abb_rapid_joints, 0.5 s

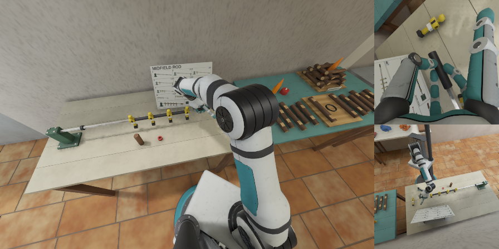R joints -53 37 87 142 -65 119, 527 380 947, 41 -40 -82, -56 61 -57, 17, tips 0 -11 142, 100 -33 140, 16 13 145, -14 11 144, -89 -29 145. Torso joints 630. Base. Camera 4 223 1563, 48 26 -84, 48 -88 0
MoveAbsJ [-52.7,37.3,87.5,141.6,-65.4,119.2], vmax, fine, tool0;
g_MoveTo 17.2;
Set_thumb [0.0,-11.2,141.7];
Set_index [100.0,-32.9,139.9];
Set_middle [15.8,13.3,145.0];
Set_ring [-14.5,10.6,144.5];
Set_little [-88.9,-29.0,145.0];
Set_torso [630.3];
Set_base [0.0,0.0,0.0];

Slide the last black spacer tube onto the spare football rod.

MoveAbsJ [-59.1,40.2,82.6,144.0,-70.1,122.4], vmax, fine, tool0;
g_MoveTo 2.7;
Set_thumb [0.0,-11.0,141.7];
Set_index [100.0,-32.9,140.0];
Set_middle [7.9,11.2,142.2];
Set_ring [-6.6,9.1,141.7];
Set_little [-89.4,-29.2,145.0];
Set_base [0.1,-0.1,0.0];
